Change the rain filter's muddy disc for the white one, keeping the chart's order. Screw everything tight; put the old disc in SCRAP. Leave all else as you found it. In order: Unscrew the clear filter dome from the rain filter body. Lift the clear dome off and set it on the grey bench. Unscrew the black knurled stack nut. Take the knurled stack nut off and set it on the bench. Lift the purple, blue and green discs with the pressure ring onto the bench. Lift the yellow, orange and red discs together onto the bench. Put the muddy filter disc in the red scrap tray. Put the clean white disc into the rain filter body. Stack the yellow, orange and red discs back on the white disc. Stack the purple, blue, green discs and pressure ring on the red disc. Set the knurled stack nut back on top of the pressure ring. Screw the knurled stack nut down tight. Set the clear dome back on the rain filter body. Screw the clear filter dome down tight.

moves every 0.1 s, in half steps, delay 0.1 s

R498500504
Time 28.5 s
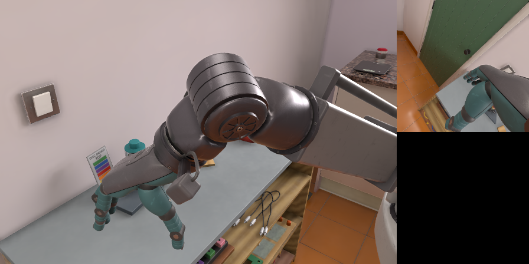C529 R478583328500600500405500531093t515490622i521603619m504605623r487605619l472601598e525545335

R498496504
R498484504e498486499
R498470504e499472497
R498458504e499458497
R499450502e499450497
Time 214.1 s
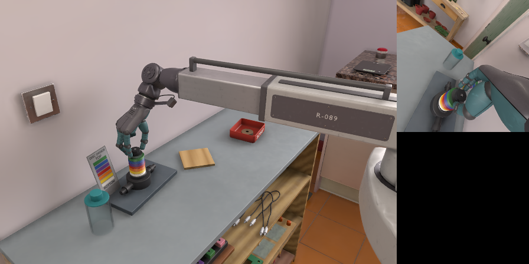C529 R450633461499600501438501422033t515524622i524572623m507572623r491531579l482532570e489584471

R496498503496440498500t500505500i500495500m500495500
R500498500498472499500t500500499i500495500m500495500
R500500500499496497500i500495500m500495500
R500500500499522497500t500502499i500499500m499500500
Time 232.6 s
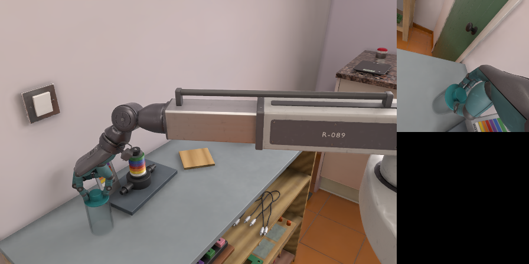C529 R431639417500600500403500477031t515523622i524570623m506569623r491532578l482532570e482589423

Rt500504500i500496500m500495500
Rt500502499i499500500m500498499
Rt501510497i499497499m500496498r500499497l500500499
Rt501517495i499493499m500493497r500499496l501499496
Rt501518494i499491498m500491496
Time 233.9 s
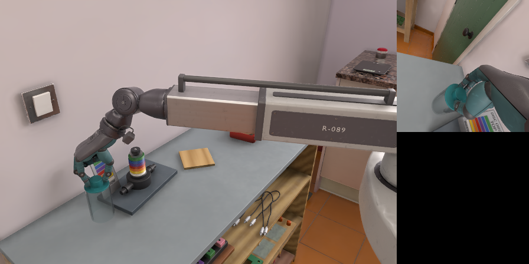C529 R432628420500600500404500474026t515526622i524568623m506565623r492529569l483530559e483579426

R525418563500486500500t502518495r500500496l500500499
R527416564500484500500
R526414566500484500500
R526416566499486497500
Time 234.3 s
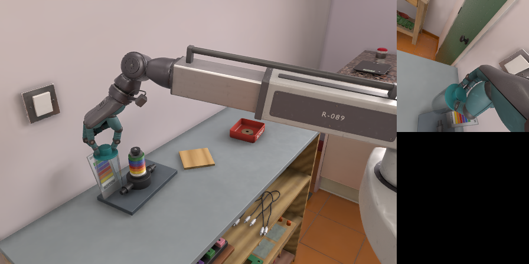C529 R438611433499600500407499463026t515526622i524568623m506565623r492529565l483531557e487565439

R528420567499484497500
R532440577500480500500
R536468586500480500500
R534498585501480498500
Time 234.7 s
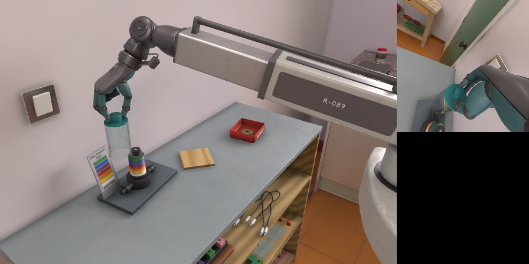C529 R444595447499600500412499452026t515526622i524568623m506565623r492529565l483531557e490551454

R529522569501484498500
R518532542500490500500
R507530519
R500520504
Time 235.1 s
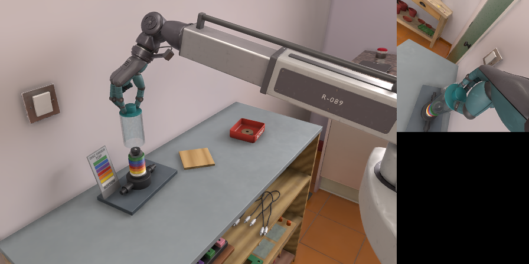C529 R450597461499600500418499442026t515526622i524568623m506565623r492529565l483531557e493553468

R499508502501500498500
hold
hold
hold
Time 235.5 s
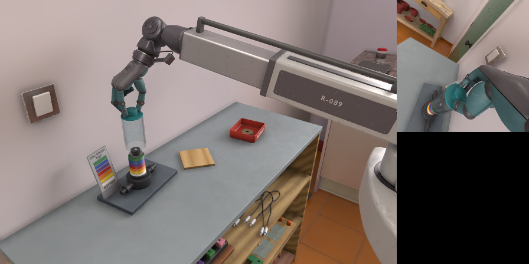C529 R450600462500600501419500442026t515526622i524568623m506565623r492529565l483531557e493555469

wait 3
R496512503500498500500
R494528504500494500500
R494546504498486499500
R497558501498480499500
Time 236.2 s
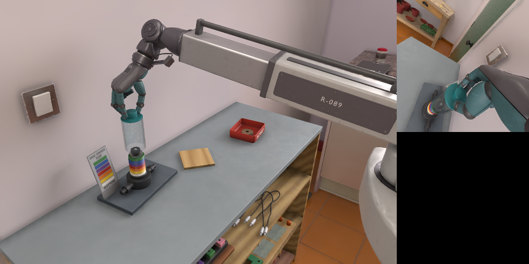C529 R450603462500600501420500440026t515526622i524568623m506565623r492529565l483531557e492558469

R500568500500476500500
R500568500500474500500
R499558502500476500500
R499546502500482500500
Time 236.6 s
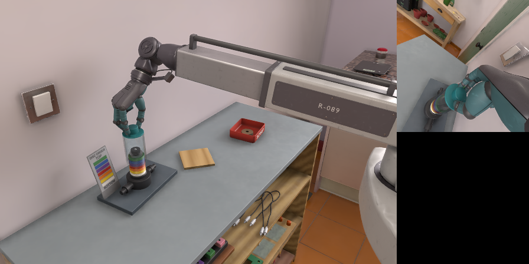C529 R449616462500600500431500428026t515526622i524568623m506565623r492529565l483531557e488569472

R500532500500490500500
R500524500
R500516500
R500514500
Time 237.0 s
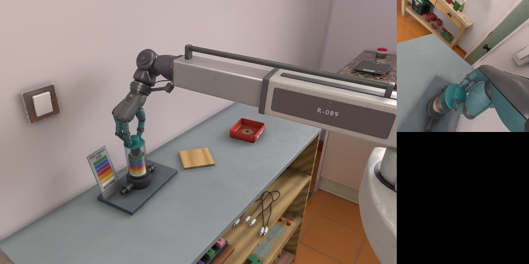C529 R449624462500600500437500422026t515526622i524568623m506565623r492529565l483531557e486576474

R500508500
R500504500
hold
hold
R500502500500520500500
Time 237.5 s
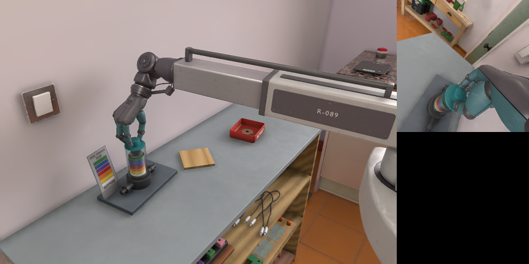C529 R449626462500600500437500422026t515525622i524567623m506565623r492529565l483531557e486577474

R500502500500544500500
R500502500500570500500
R501502503500590500500
R502502501500600500500
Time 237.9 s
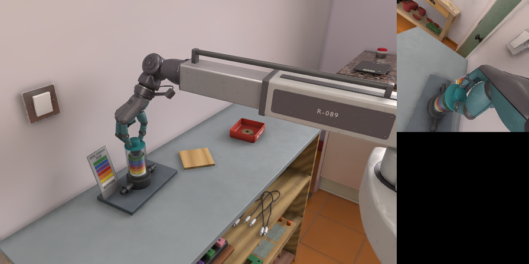C529 R450626462500600500418500443025t514525622i524567623m506565623r492529565l483531557e492577469

R502502501502602501500
R504502500502602501500t504519494i499493498r500500498
R504500500502602501500
R503500499502602501500
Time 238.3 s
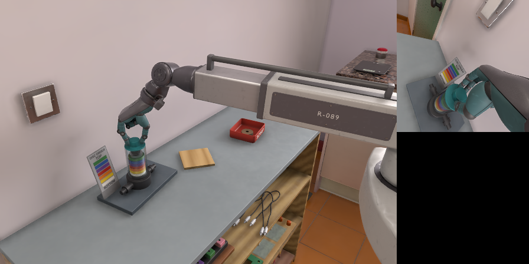C529 R450626463501600500401501510025t514526622i524568623m506565623r492529565l483531557e500577453

R501500498502602501500t504517495i498490498m499490496
R502500496502602501500
R502500496502602501500
R501500498503602499500
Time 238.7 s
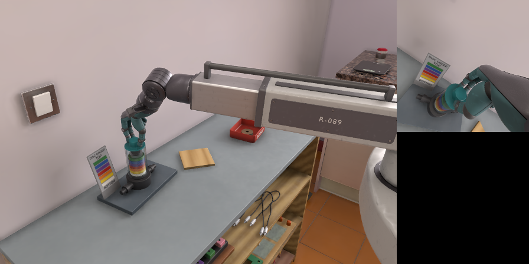C529 R451626463501600499433501574025t515527622i524569623m505566623r492529565l483531556e496578437

R501500498503602499500
R499500497503602499500
R499500497501602498500
R499500497501602498500
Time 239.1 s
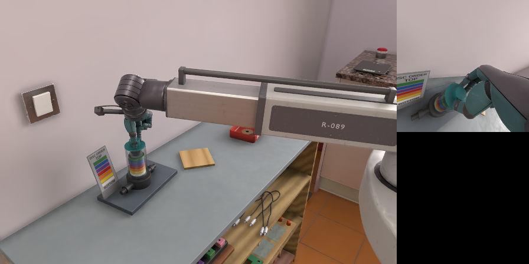C529 R451626462500600499499501600025t516527622i524569623m505565623r492529564l483531556e480578429

R499498497501600498500
R499494497501580498500t500516495
R498490499500558500500
R500488500500532500500
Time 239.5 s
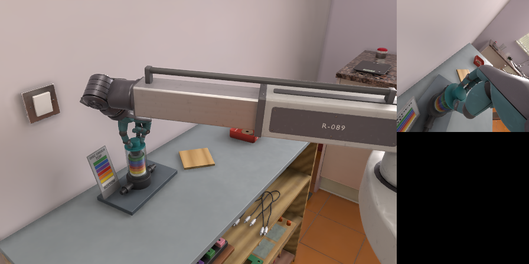C529 R451626461500600500561500579025t517527622i524569623m505565623r492529564l483531556e462578432

hold
hold
R502490501500498500500t501513496i499492498m500493497
R502492501500496500500t500504499i500497500m500498499r500500499
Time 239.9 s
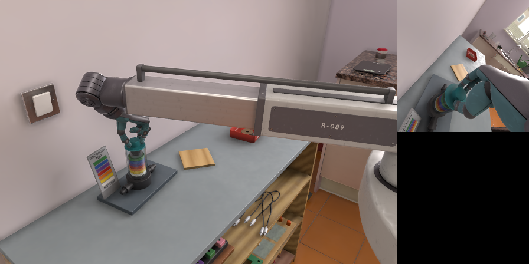C529 R451626461500600500572500570025t515527622i524569623m505565623r492529564l483531556e458577434

R503492499500492500500t500499500i500501500m500501500r500500501
R500492500500484500500r499500500
R500496500500466500500t500499500i500501500m500501500r500500499
R500498500500446500500t500499500m500501500r500500499
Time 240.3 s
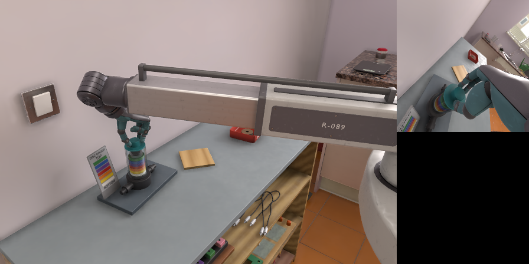C529 R451625461500600500567500574028t515525622i524571623m505567623r492529565l483531557e460577433

R500500500500424500500t500497500i500502500m500503500
R499500502500404500500t500494500i499506500m500509500r500500503l500500503
R501500503500396500500t500491500i499510499m501514499r500501506l500500505
R501500503500396500500t500490500i499512499m501515499l500501510
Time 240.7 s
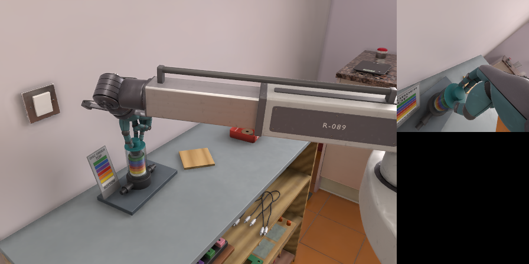C529 R451625461501600499522501598035t515523622i524574623m505571623r492528566l483531557e473576428

R502500501499396502500t500489500i500511500m501511500l500500506
R502500501499396502500t500489500i500509500m500509500r499501503
R501500503499398502500t500491500i500506500m500506500r499501503l500501502
R501500503499396502500i500502500l500501503
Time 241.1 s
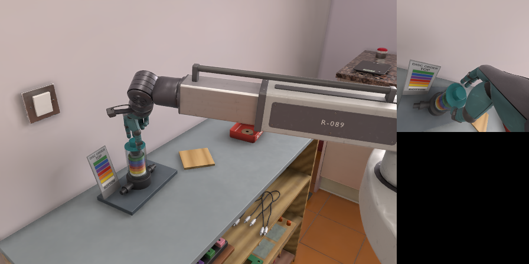C529 R451625461502600500449501586063t515510622i523589623m506587623r492530572l482531565e492576432

R501500503499398502500r500501503
R500500504497398501500r500501503l500501502
R498500504497398501500l500501502
R498500504497396501500r500500502l500501503
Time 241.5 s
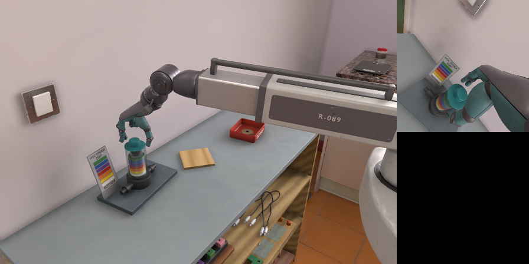C529 R451625461501600501404501529071t515505622i523591623m506590623r491531576l482532567e502577446

R499502502496396500500
R497502501496396500500
R497500501496396500500l500500501
R499502502496400498500
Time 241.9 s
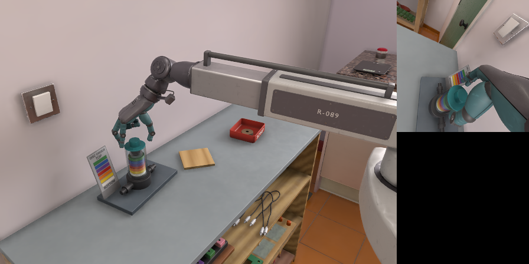C529 R451625461500600502410500456071t515505622i523591623m506590623r491531578l482533570e497577464

R498510504496422498500
R498518504496444498500
R496526503497458496500
R496530503499462497500
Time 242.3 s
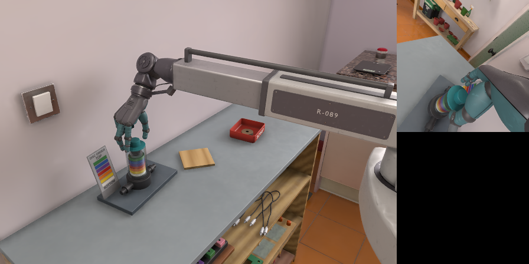C529 R451627461498600501448500414071t515505622i523591623m506590623r491531579l482532570e485578474

R496528503498468499500
R496522503498476499500t500502500i500499500m500498500
R499514502501486498500t500505500i500495500m500495500
R500506500i500494500m500495500
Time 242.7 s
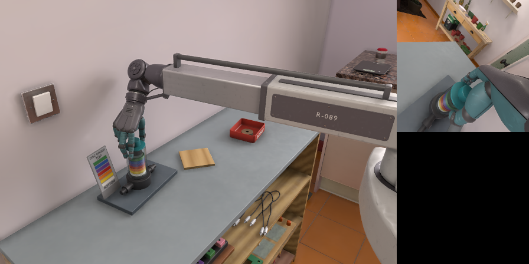C529 R450632462499600500470499405070t515505622i523590623m506590623r491531579l482532570e478583477

R500502500500504500500i500493500m500495500
R499500502500516500500t500498500i500493500m500495500
R500500500500536500500i500493500m500495500
R500500500500560500500i500498500m500495500
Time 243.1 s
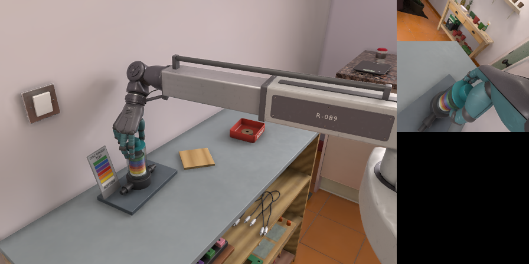C529 R450633462500600500468500405061t515507622i524583623m506584623r491531579l482532570e478584477

R501500503499584502500t500505500i500497500m500499500r500500499
R501498503499602502500t500513499i499494500m500496499r500499496l501499498
R501498503502612501500t501519498i499490500m500492499l502499496
R501498503502614501500i499489500m500490498r500499496
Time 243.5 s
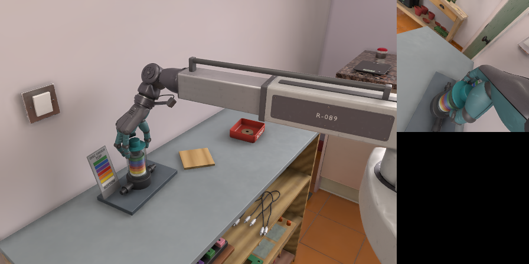C529 R450634461500600500422500437059t515508622i524582623m506583623r491531578l482532570e491584470

R501498503502612501500i499488499r500499496l502499496
R502498501502612501500m500489498r500499496l501499496
R502496501502614501500r500499496l501499496
R502496501504614502500r500499496l501499496
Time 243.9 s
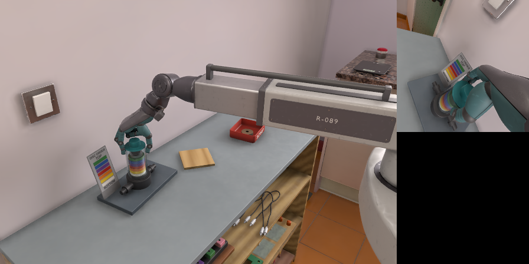C529 R450634462501600499401501513057t515511622i524582623m506583623r492530573l483531564e501584452

R502496501504614502500t502514498i498487500r500499496l501500497
R502496501502614501500r500499496l501500497
R502496501502614501500r500499496
R503496499503614499500
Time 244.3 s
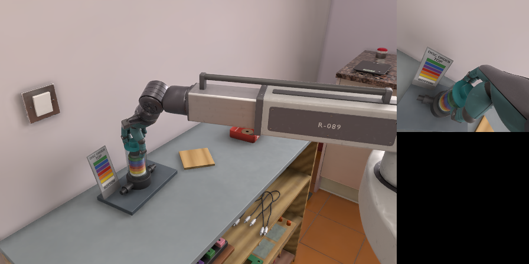C529 R450634462500600499441501581057t516511622i524583623m506583623r492528569l484530560e493584435

R503496499503614499500t500514498r500500496l500501499
R501496498501612498500
R501496498501614498500
R501496498501608498500t499511499i499490500m500492499
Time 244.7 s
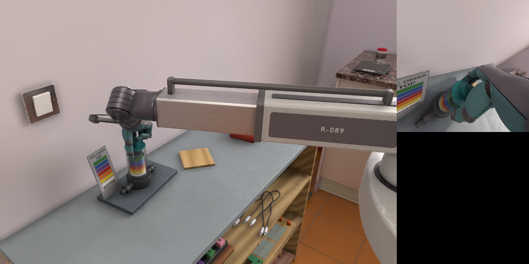C529 R450634462499600499519501598057t517511622i524583623m506583623r492528566l484531557e474584429

R501496498501580498500t500504500i500497500m500497500r499500500
R499496497499546497500t500499500i500501500m500501500r500500501
R500496496499514497500
R499498497501490498500t500499500i499500500
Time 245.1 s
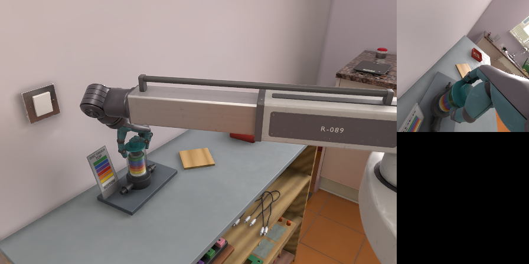C529 R450634462499600499569501572060t517510623i525584623m506584623r492528566l483531557e459584434

R501500498501464498500t500499500i499500500m500500499
R501500498501442498500t500497500i499501500m500502500
R498498499500416500500t499495500i500504500m500506500r500500503l500500502
R498498499500396500500i500505499m500506500l500499506
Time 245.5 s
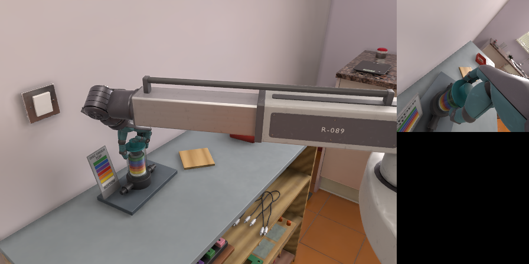C529 R450634462500600499552500585064t517508622i524587623m506586623r492528567l484531557e464584431

R500498500500388500500t499498499m500503500r499503506l499500508
R502498501500388500500r499502507l499500505
R502500501500386500500i499499500r499502505l500501503
R501500503499386502500t499500500i500498500r500501503l500502505
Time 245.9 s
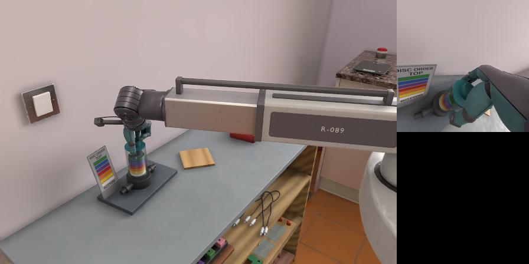C529 R450634461501600499478501598072t516504622i524592622m506591623r492530573l482530564e484584430

R501500503499386502500r500501503l500502506
R501498503499388502500l500501502
R501500503499386502500l500501502
R500500504499386502500l500500502
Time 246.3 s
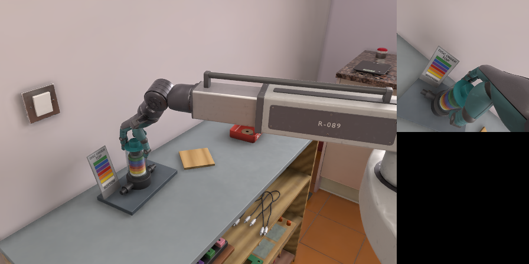C529 R450634461502600500414502552071t515504622i524590622m506591623r491531578l482532569e499584442

R498500504499386502500
R498498504497386501500
R498500504497384501500
R499500502497384501500t500501500i500493501m500498500
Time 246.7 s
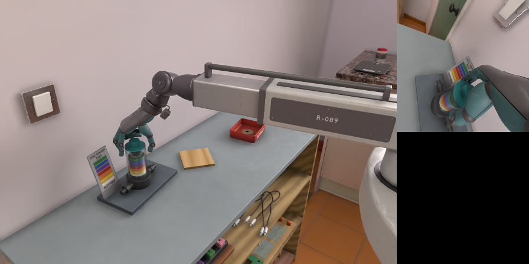C529 R450634461501600501404501473071t515504622i524590622m506591623r491531579l482532570e498584460

R497500501496386500500t500504500i500490501m500495500
R497498501496390498500t500504500m500495500
R498498504498420499500t500504500m500495500
R498498504498452499500t500499500i500503500m500495500
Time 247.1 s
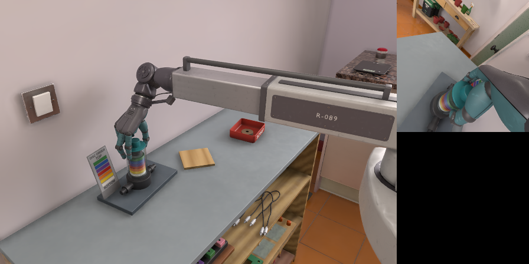C529 R450634461499600501452500412063t515507622i524582623m506587623r491531579l482532570e483584475

R499500502498478499500t499498500m500495500
R499500502m500495500
Rt499501500i499501500m500499500
Rt500509500i499497500m500497499r500500498l500500499
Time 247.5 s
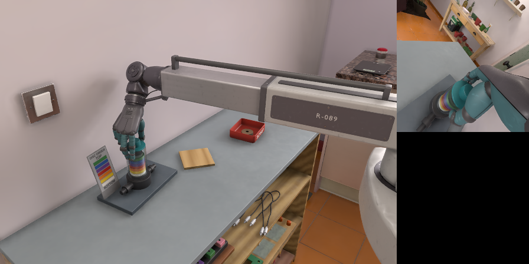C529 R450634462499600500473500404063t515505622i524585623m506582623r491531579l482532570e477584477

Rt501516499i499493500m500493499r500499496l501499497
R500500500500502500500t501519498i499491500m500490498l502499496
R500500500500508500500i500493500r500499496l502499496
R500500500500522500500t501519498i500492500m500488498r500499496l502499496
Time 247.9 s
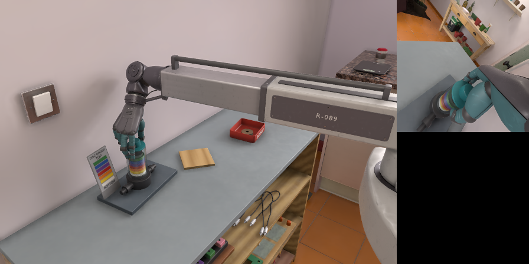C529 R450634462499600500472500404058t515509622i523583623m506582623r491531576l483531567e477584477

R500500500500544500500r500499496l501499496
R500500500500566500500r500499496l501499496
R502500501500590500500t502519497r500499496
R502500501499606502500r500499496l500500498
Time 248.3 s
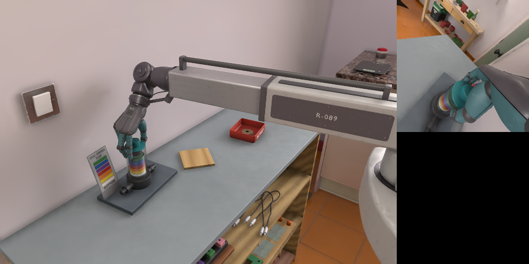C529 R450634462500600501446500416058t514509622i524582623m506581623r492530572l484530562e484584474

R502498501499612502500r500499496l500500498
R502498501499614502500
R501498498502612501500i499491500r500499496l500501499
R501498498502612501500
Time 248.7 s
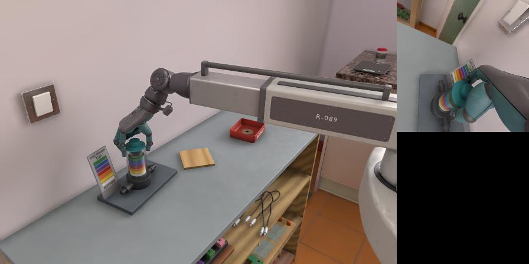C529 R450634462501600500402501480058t514510622i524583623m506582623r492528568l484530559e499584460

R501498498502614501500
R501496498504614502500t504517498m500486498r500500497l500501499
R501496498504612502500
R501496498502612501500
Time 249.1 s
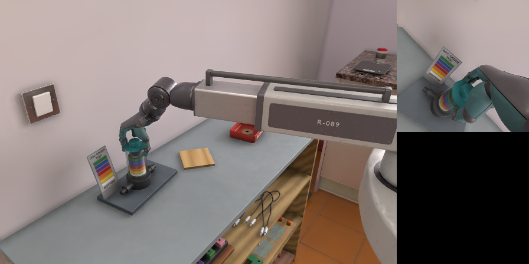C529 R450634462501600499418501557058t514511622i524584623m506583623r492528566l483531558e498584441

R501496498502614501500
R499496497503614499500
R499496497503616499500
R499496497501614498500
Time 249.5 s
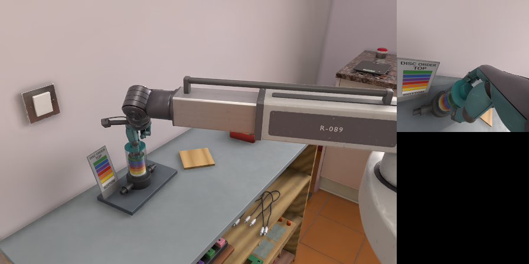C529 R450634462500600499484501599058t516510622i524584623m506583623r492528565l483531557e483584430

R499496497501614498500
R498496499501602498500t501510499i499494500m500492499
R498496499501570498500t500502500i500499500m500499500r500500499
R498496499501536498500t500499500i500501500m500501500r500500501
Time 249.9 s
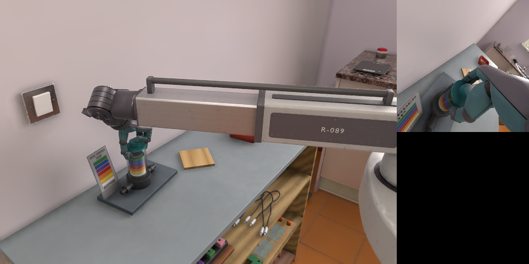C529 R450634462500600499559501581058t516510622i524584623m506583623r492528565l483531557e462584432

R498498499501506498500r499500500
R498500499501482498500t500499500i499500500m500500499r500500499
R498500499500458500500t500499500i499500500m500501500r500500499
R500498500500434500500t500496500i500503500m500503500
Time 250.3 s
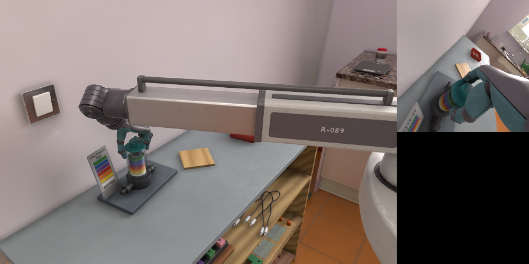C529 R450634462500600500566500575062t516509622i524587623m506585623r492528565l483531557e459585433

R500498500500408500500t500495500i500505500m500507500r500501505l499501504
R500498500500392500500t499497499i500505499l499500506
R500500500500386500500m500503499r500501505l500500510
R502500501500388500500t499500500i500501500r499502508l500501507
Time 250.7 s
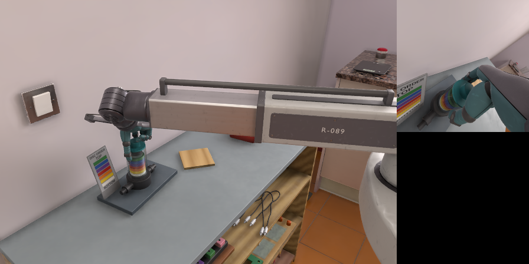C529 R450634461501600499512501599072t516505622i524592622m506591623r492528569l482532560e475584429

R502500501500386500500i500499500m500499500r499501505
R501500503499388502500i500497500m500499500r500501503l500501502
R501500503499386502500r500501502l500501502
R501500503499388502500r500501502
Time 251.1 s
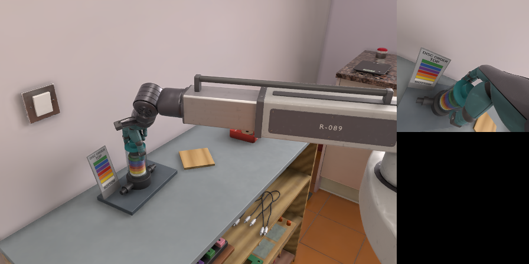C529 R450634461502600499436502577072t515504622i524592622m506591623r491530575l482532567e494584435

R500498504498386504500l500500503
R500500504498386504500l500500503
R500500504499386502500
R498500504497388501500
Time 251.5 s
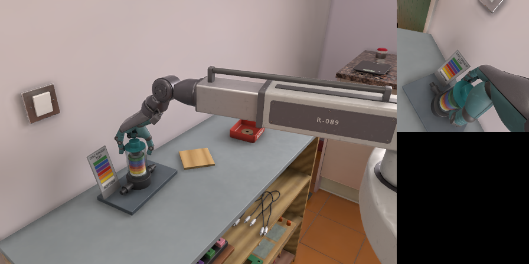C529 R450634461501600501400501507071t515505622i524590622m506591623r491531578l482533570e501584452

R498500504497384501500
R499500502496386500500t500502500i500491501m500497500
R499500502496388498500t500505500i500489501m500495500
R498498504498400499500m500495500
